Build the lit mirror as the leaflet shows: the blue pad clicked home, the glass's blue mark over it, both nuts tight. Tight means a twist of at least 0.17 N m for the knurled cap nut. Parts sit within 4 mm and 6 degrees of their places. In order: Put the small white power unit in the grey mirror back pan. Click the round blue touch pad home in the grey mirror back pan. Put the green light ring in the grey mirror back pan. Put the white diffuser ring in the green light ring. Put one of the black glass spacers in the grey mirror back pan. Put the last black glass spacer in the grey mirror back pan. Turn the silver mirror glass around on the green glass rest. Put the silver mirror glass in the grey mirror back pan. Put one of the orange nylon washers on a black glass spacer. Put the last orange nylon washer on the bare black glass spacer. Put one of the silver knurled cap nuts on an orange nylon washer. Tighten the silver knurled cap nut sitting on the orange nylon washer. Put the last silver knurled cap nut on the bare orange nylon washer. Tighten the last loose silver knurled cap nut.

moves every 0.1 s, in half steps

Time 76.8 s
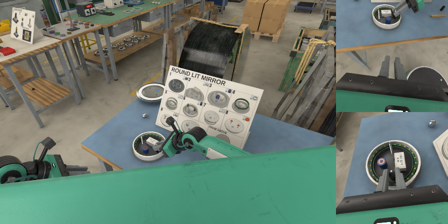C540 R485666390432563538549500587016e592623308 L432642347560566545560500420013e343594249

R502498499500500500500
hold
hold
hold
R502500499500500500515
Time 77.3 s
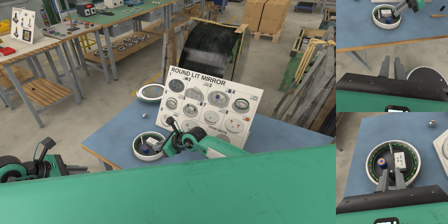C540 R485666390432563538549500587016e592623308 L432642348560566545560500420013e343594249

R500502500500500500508
R499504498
hold
hold
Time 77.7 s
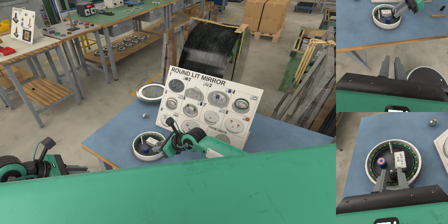C540 R485667390432563538549500587024e592623308 L432642348560566545560500420013e343594249

R502478499
R504452498
R513424494500502500500
R524408485500502500521
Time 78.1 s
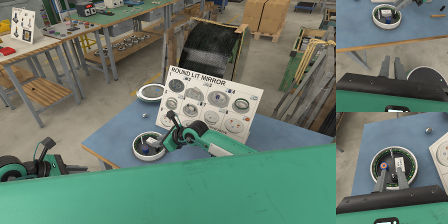C540 R486658390432563538549500587024e594621308 L432642348560566545560500420013e343594249

R550418471500506500500
R579440460500510500500
R596464450500512500500
R600478448500512500500
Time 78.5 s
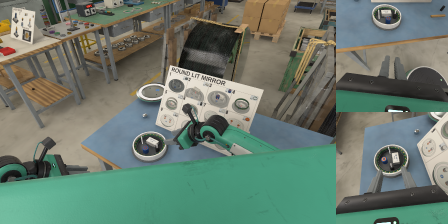C540 R500645383435563543555500584045e608617301 L432642347560566545560500420013e343594249

R601490448500512500500
R601496448500512500500
R603500447499512498500
R603500447499514498500e582442430
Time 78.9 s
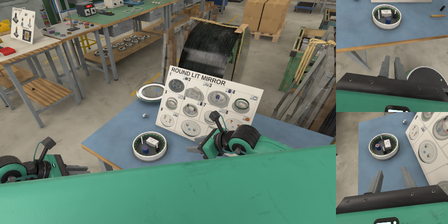C540 R521644372439563548562500579045e626610286 L432642347560566545560500420013e343594249

R601502448500514500500
R601502448500512500500
R601504448500512500500
R601506448500514500500
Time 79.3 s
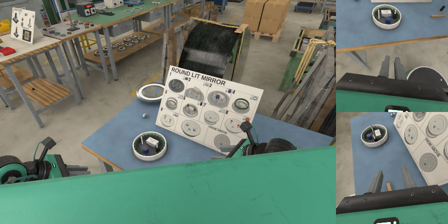C540 R542644362444564554569500572045e642594271 L433642347560566545560500420013e343594249

R600516448500514500500
R599524453499512498500
R590542461499512498500
R575560473500512500500e506490451
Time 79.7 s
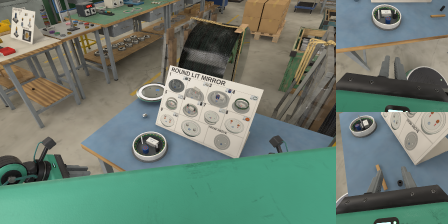C540 R565651351451564559576500565045e650577260 L433642347560566545560500420013e343594249

R547566488500508500500e489538457
R520558500500504500500
R502536505
hold
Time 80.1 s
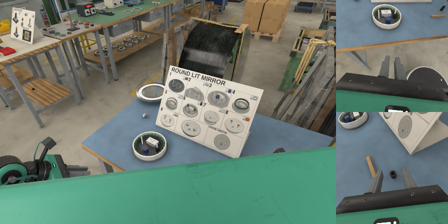C540 R569661352452564560578500563045e648584254 L433642348560566545560500420013e343594249

R497500499
R498498496
hold
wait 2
R497498497
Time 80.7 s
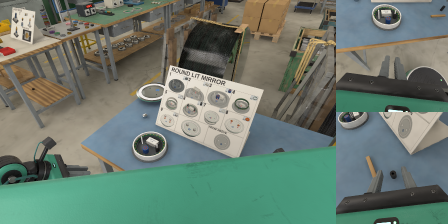C540 R568661351452564560578500562045e648585254 L433642348560566545560500420013e343594249

hold
hold
hold
R499500498
R498504501
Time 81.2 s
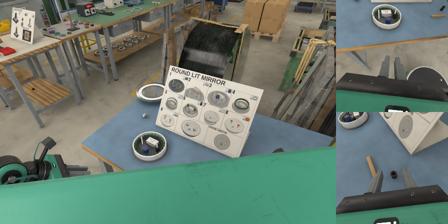C540 R568661351452564560578500562045e648585254 L433642348560566545560500420013e343594249

R496508502
R496508502
R496508502
R496508502
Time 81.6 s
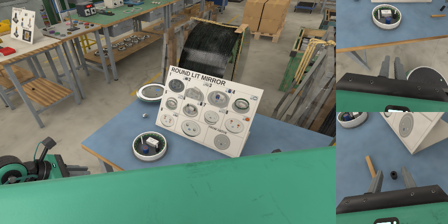C540 R567663352452564560578500563045e647587255 L433642348560566545560500420013e343594249

R496510502
R496510502
R496510502
R496508502
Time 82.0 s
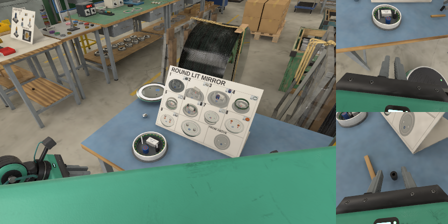C540 R567665353452564560578500563045e646590255 L433642348560566545560500420013e343594249

R497508503
R498506501
hold
hold
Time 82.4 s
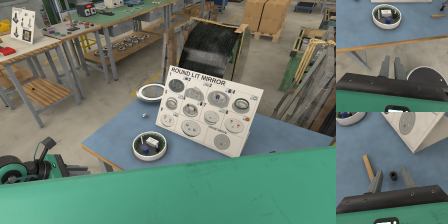C540 R566667353452564560578500563045e645591255 L433642348560566545560500420013e343594249

hold
R499498498500500500460
R499498498500500500460
R499498498500500500460
hold
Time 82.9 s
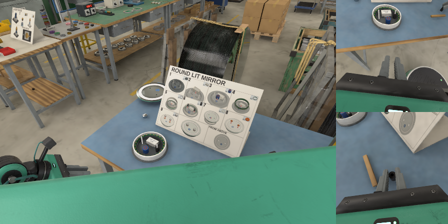C540 R566667353452564560578500563016e645591255 L433642348560566545560500420013e343594249

hold
hold
R501488497
R501462497
R496434500
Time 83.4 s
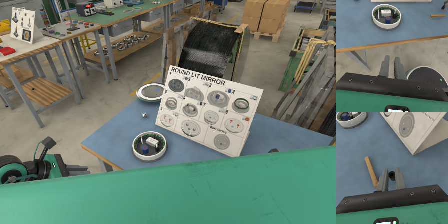C540 R566662353452564560578500562016e646589255 L433642348560566545560500420013e343594249

R485410507500496500500e521448521
R465404516500492500500e516456536
R439414530500484500500e498496549
R415436541500478500500
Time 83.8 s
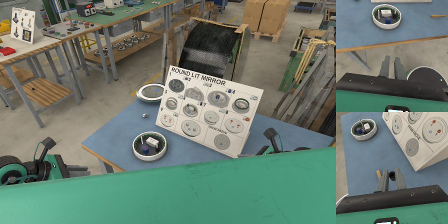C540 R557645358448564556573500568016e648583261 L433642347560566545560500420013e343594249

R402458546500474500500
R397472549500472500500
R394482548501470502500
R392488549501470502500
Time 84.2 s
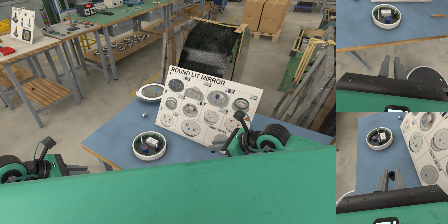C540 R536640368437564544557500582016e638597277 L433642348560566545560500420013e343594249

R393494550500470500500
R393494550500472500500
R395496550500472500500
R397496549500472500500
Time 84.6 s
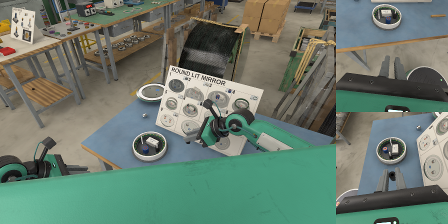C540 R513640379429564530539500592016e621609296 L433642348560566545560500420013e343594249

R397496549502472499500
R397496549502472499500
R397500549500472500500
R400506550500472500500
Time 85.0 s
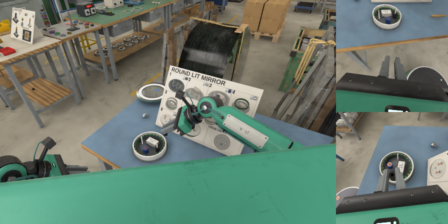C540 R491640390425564514519500598016e601612314 L432642348560566545560500420013e343594249

R401514547500474500500
R410522543501476502500
R423532535500480500500
R444540527502484499500
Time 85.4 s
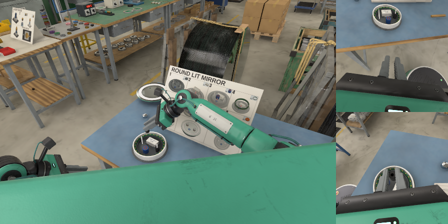C540 R473646399423564501502501600016e579611327 L432642348560566545560500420013e343594249

R467546515502490499500
R485542507
R496524502
hold
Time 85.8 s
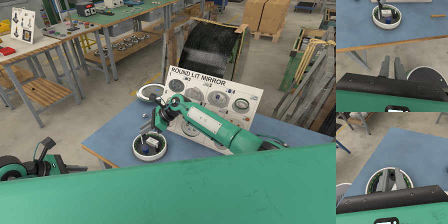C540 R470653401423564499499500600016e570611328 L432642348560566545560500420013e343594249

hold
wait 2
R504498498
R506498499
hold
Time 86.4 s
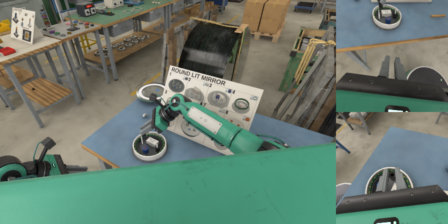C540 R470653401424564499499500600016e570611328 L432642348560566545560500420013e343594249

hold
hold
R499498498
R495498498
R493500499
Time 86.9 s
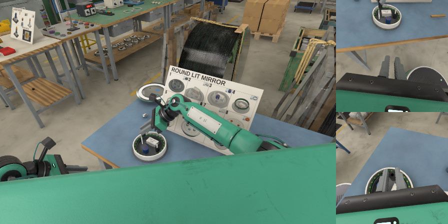C540 R469653401423564499499500600016e570611328 L432642348560566545560500420013e343594249

R490500498
R490502498
R493502499
R499506498
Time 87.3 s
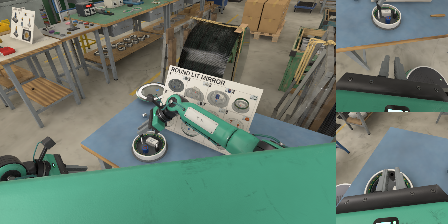C540 R467654401423564499499500600016e568611329 L432642348560566545560500420013e343594249

R502508499
R501510497
R501510497
R501510497
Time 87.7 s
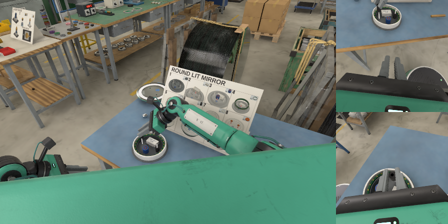C540 R467656401424564499499500600016e567612328 L432642348560566545560500420013e343594249

R502510499
R502510499
R504510498
R504510498
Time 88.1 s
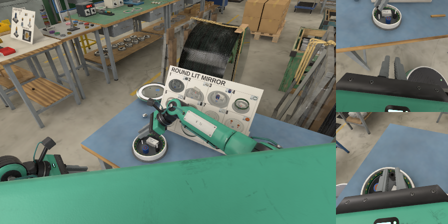C540 R467659401423564499499500600016e566613328 L432642348560566545560500420013e343594249

R504508498
R501508497
R502510499
R502510499
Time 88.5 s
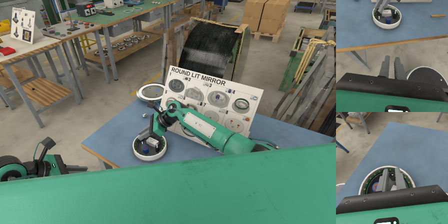C540 R467661401423564499499500600016e565613328 L432642348560566545560500420013e343594249

R504510498
R503510497
R501510497
R502510499
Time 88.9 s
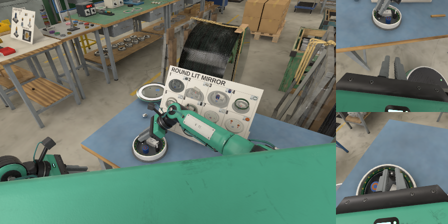C540 R467664401423564499499500600016e565614327 L432642348560566545560500420013e343594249

R502510499
R503510497
R503508497
R501508497
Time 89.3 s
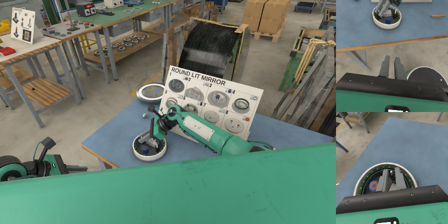C540 R467666401423564499499500600016e564614327 L432642348560566545560500420013e343594249

R502506499
hold
hold
R502498499
hold
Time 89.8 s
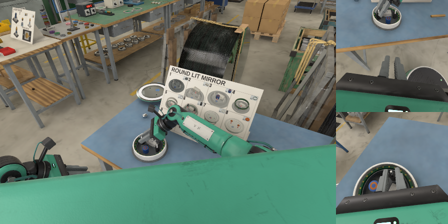C540 R467666401423564499499500600016e563614327 L432642347560566545560500420013e343594249

hold
hold
R501498497500500500515 L498496496500498500540
R501498497500500500508 L484490494500494500540
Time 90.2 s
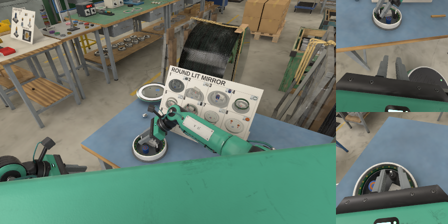C540 R467667401424564499499500600031e563614327 L432642347560566545560500420030e343593249

R501494497 L466482487500488500540
R504476498 L443474482501480502540
R503454497 L427466478501474502540
R504428494 L419462475500470500530
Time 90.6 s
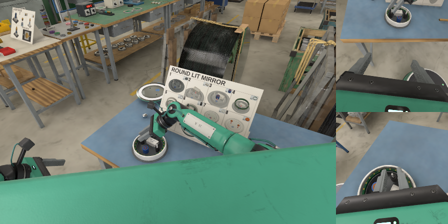C540 R467661401424564499499500600024e565613328 L419637344552566554572500430108e337583241

R505410487 L416462474500470500500
R513406470500504500500 L418464473501470502500
R519414450500508500540 L425466475499472503500
R523424435499512498540 L443472480498480501500
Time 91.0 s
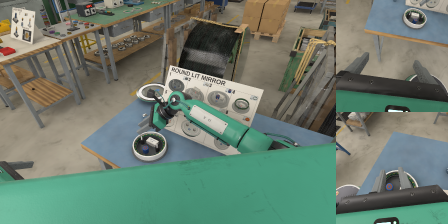C540 R469644395424565502502500600031e577610328 L404631339541567562584500445110e332562232

R524430428499512498540 L458478486500486500500
R525440423499512498540e560502473 L479488492
R525450423499512498540
R521462435499510498500 L501500497500498500500
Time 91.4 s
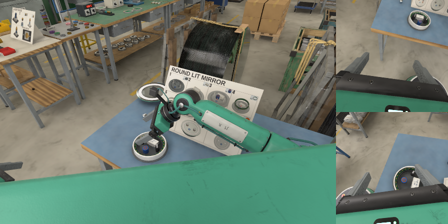C540 R475631378426567510513500599110e590610322 L398628338537567564587500450110e331552231

R514472454499506498500
R508486474
hold
hold
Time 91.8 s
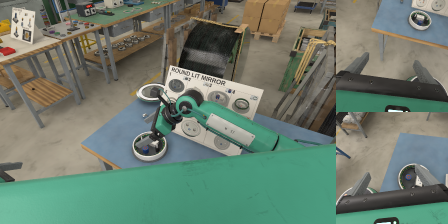C540 R476628374427567511515500599110e594610321 L398628338537567565587500451110e331552231

R502498499
hold
hold
L505498496
hold
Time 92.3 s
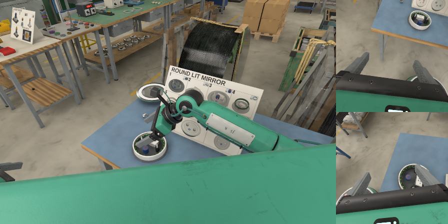C540 R476628374427567510514500599110e594610321 L398628338537567565587500451110e331552231

hold
L503496497
hold
hold
B500501499
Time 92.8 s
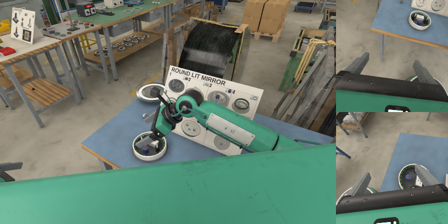C540 R476628374427567510514500599110e594610321 L398628337537567565587500451110e331552231

B501504497
B502509493
B503514490
B504518486
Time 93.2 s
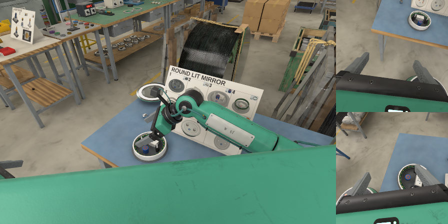C540 R476628375427567512516500599110e592610319 L397628339538567564586500449110e328552234

B505523483
B506527479
B507532475
B508536472
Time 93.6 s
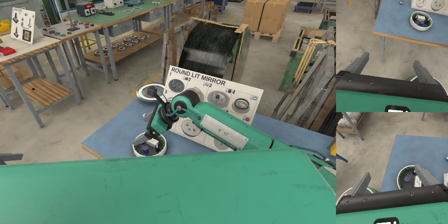C540 R473628377428567516522500598110e586610315 L392628346541567562583500444110e318552245

B509540469
B510544466
B511548463
B512552460
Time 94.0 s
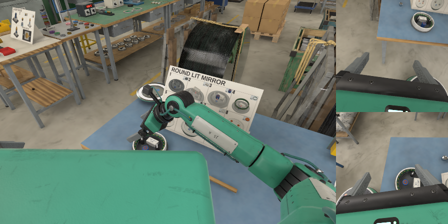C540 R469628381429567523531500595110e576610308 L386628358547567557577500437110e302552265

B514555457
B515558455
B515561453
B515564450
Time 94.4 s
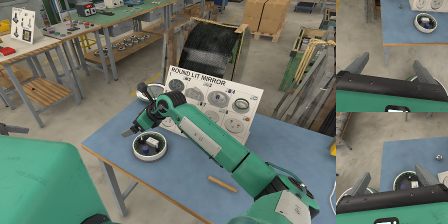C540 R464628386433567532543500590110e561610300 L379628375554567551569500427110e284552293

B516567448
B517569447
B518571446
B519572444
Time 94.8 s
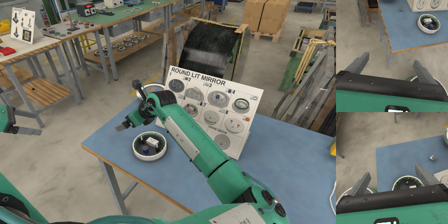C540 R460628394439567542556500583110e543610294 L374628395561567542557500418110e267552329

B519574442
B519575442
B519576441
B520576441
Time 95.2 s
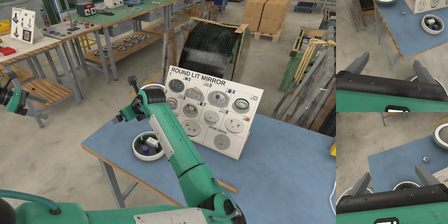C540 R457628401445567550568500573110e521610290 L372628415567567533544500410110e256552371

B520576440
B520576441
B520577441
B519576441
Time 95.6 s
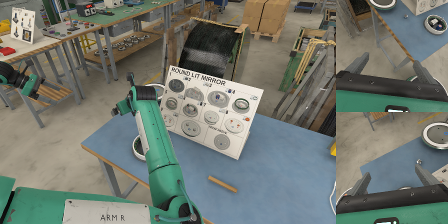C540 R455628412456567560581500559110e499610290 L374628442572567519526500403110e252552416

B519575442
B519573443
B519572444
B518570445
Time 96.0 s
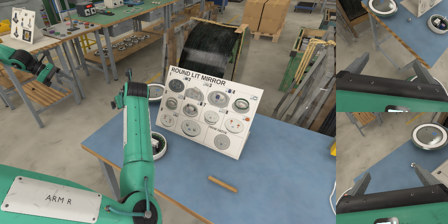C540 R454628420465567566589500547110e478610294 L379628462574567508511500401110e255552459

B517568447
B516566449
B515564451
B515561453
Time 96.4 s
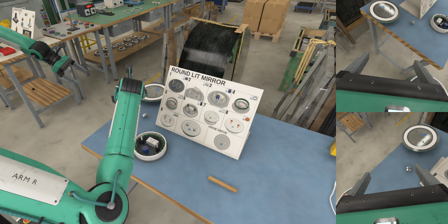C540 R456628430477567570595500531110e460610300 L389628484574567496494500400110e264552497

B514558455
B513554458
B512551461
B512547463
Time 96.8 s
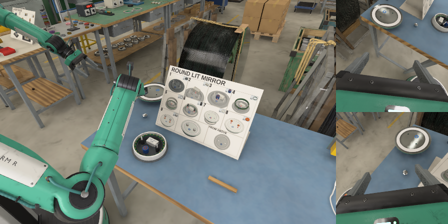C540 R458628437486567573598500519110e446610307 L398628498573567486482500402110e275552527

L498498496 B510544466
B509540469
B508535473
B507531476
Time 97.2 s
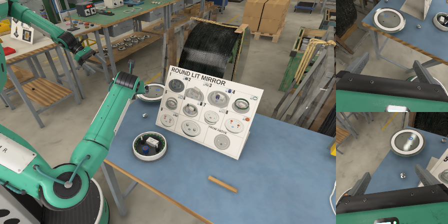C540 R459628441493567574600500510110e436610313 L405628508572567480473500404110e286552548

R500498496 B506527480
B505522483
B504517487
B503513490
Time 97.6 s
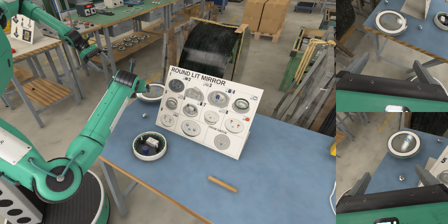C540 R461628444496567574600500505110e431610317 L410628514570567476468499405110e293552559

B502508494
B501504496
B501505493
B503512484
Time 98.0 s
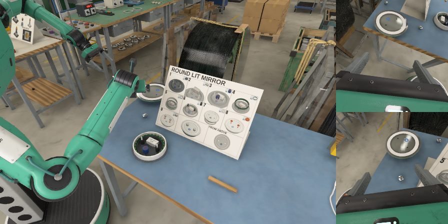C540 R462628444498567574600500503110e429610318 L412628514570567475467500406110e296552562

B506521472
B509529460
B512537449
B514544439
